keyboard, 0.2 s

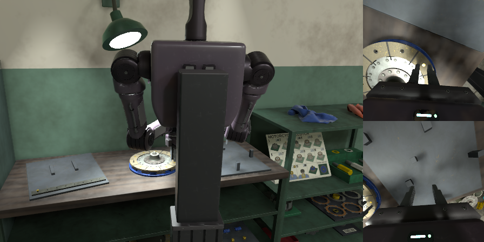R 235 563 1493, 0 100 0, 100 0 -5, 45. L -22 631 1412, 0 100 0, 53 0 -85, 19. Base. Camera 689, 1 29 96, 100 -3 0

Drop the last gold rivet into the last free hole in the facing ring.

L> a21 r17 s10
